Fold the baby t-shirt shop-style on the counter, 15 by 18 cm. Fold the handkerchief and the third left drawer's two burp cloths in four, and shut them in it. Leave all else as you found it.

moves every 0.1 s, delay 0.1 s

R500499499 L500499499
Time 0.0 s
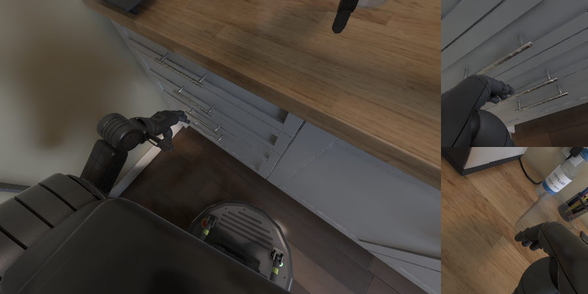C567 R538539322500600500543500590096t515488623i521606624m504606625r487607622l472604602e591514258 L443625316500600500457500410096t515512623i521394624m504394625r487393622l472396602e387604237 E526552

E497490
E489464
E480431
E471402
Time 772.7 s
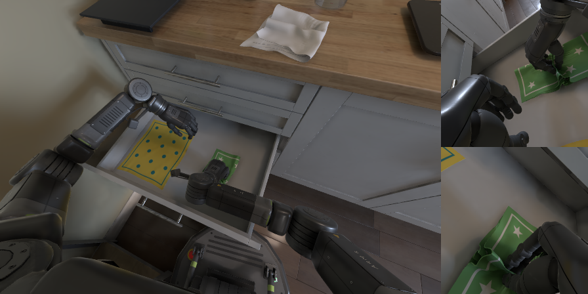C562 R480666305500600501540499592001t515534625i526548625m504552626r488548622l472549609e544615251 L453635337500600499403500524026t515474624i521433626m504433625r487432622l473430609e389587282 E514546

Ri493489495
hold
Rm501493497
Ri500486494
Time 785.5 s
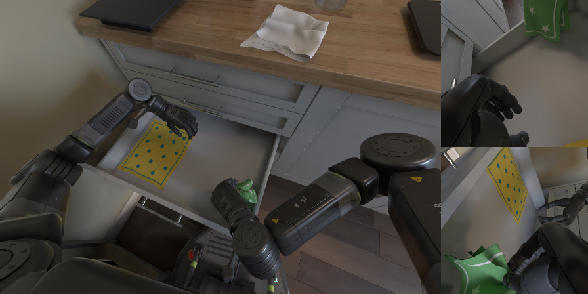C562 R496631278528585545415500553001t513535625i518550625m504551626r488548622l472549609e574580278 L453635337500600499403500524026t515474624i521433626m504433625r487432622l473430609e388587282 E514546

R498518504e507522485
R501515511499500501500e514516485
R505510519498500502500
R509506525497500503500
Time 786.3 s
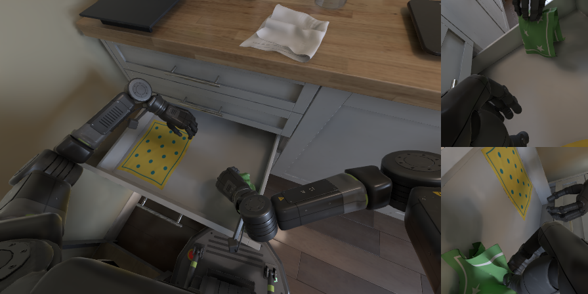C562 R500639291524589539415500553001t513535625i518550625m504551626r488548622l472549609e587581271 L453635337500600499403500524026t515474624i521433626m504433625r487432622l473430609e388587282 E514546

R512500527492500505500e518480499
R512499525492500505500e515482499
R511499523492500506500e513483499
R508499517492500506500
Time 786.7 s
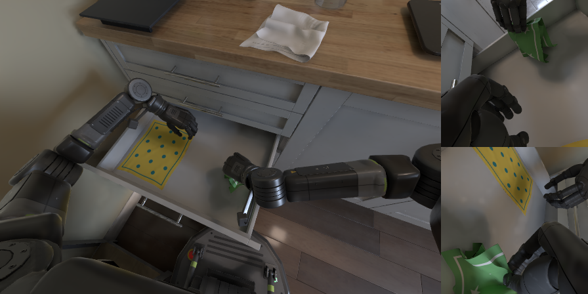C562 R504640300519594529415501553001t513535625i518550625m504551626r488548622l472549609e592575271 L453635337500600499403500524026t515474624i521433626m504433625r487432622l473430609e388587282 E514546

R506499512492500506500
R504499509492500506500
R504500508492500506500
R503500508491500505500
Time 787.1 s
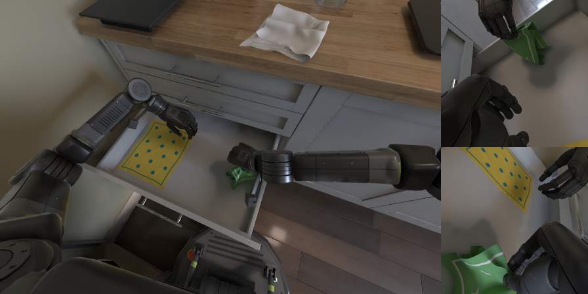C562 R506640306510598517415499553001t513535625i518550625m504551626r488548622l472549609e596569271 L453635336500600499403500524026t515474624i521433626m504433625r487432622l473430609e388587282 E514546

R503500507491500505500
R502499506491500505500
R502500504491500506500
R501500503492500505500
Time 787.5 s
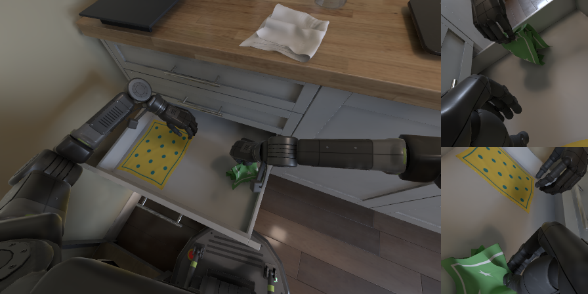C562 R507641309503600504415500553001t513535625i518550625m504551626r488548622l472549609e596564272 L453635336500600499403500524026t515474624i521433626m504433625r487432622l473430609e388587282 E514546

R501500502493500505500
R501499502495500504500
R501498501497500503500
R501499500498500501500
